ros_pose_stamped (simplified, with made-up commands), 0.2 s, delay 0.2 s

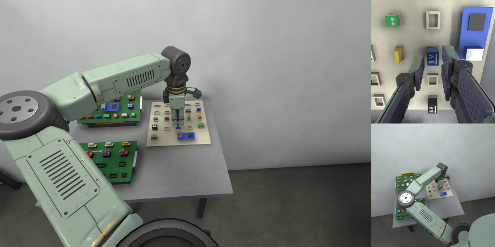R 696 -116 57, 0 0 -100, -98 21 1, 22. Base. Camera 234 -21 529, 67 -18 -72, -26 -96 0
pose: {position: {x: 0.6956, y: -0.1165, z: 0.0572}, orientation: {x: 0.629, y: -0.777, z: -0.003, w: 0.001}}
gripper: {position: 0.0221}
base: {forward: 0.0000, left: 0.0000, turn_left: 0.000}

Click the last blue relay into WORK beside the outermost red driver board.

pose: {position: {x: 0.6954, y: -0.1174, z: 0.0405}, orientation: {x: 0.629, y: -0.777, z: -0.002, w: 0.001}}
base: {forward: -0.0001, left: 0.0002, turn_left: 0.000}
